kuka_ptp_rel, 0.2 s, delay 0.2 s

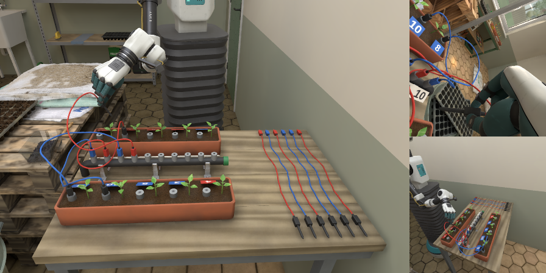R joints 22 7 91 -38 -78 17, 519 -409 217, -6 -52 -86, 86 -46 22, 2, tips 16 35 124, 17 58 125, 6 45 63, -10 43 55, -22 42 51. Torso joints 439. Base. Camera 1362 -306 586, -81 22 -53, 26 97 1

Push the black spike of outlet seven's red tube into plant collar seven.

PTP_REL {A1 -2.79, A2 -0.21, A3 0.40, A4 -5.21, A5 2.41, A6 -2.41}
GRIP(0.0)
